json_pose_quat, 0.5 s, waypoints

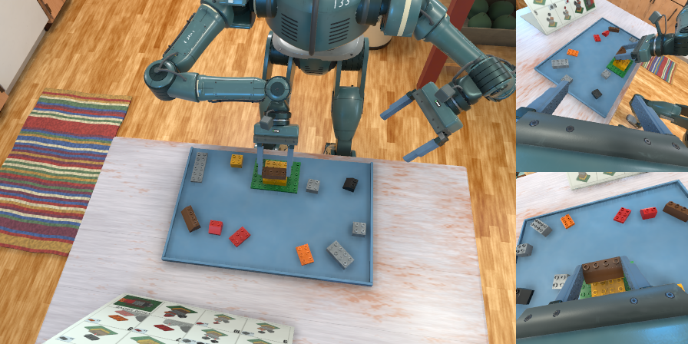R 472 -55 837, 73 4 -68, 6 -100 0, 63. L 420 222 978, 33 -69 -64, -90 -44 1, 110. Base. Camera 974 49 1735, -48 -14 -87, -18 98 -6
{"right": {"position": [0.472, -0.055, 0.837], "rotation": [0.012, -0.917, -0.028, -0.398], "gripper": 0.063}, "left": {"position": [0.420, 0.222, 0.978], "rotation": [0.228, 0.769, -0.479, 0.357], "gripper": 0.110}, "base": [0.000, 0.000, 0.000]}

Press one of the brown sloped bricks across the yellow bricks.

{"right": {"position": [0.433, -0.056, 0.824], "rotation": [0.008, -0.918, -0.011, -0.396], "gripper": 0.053}}
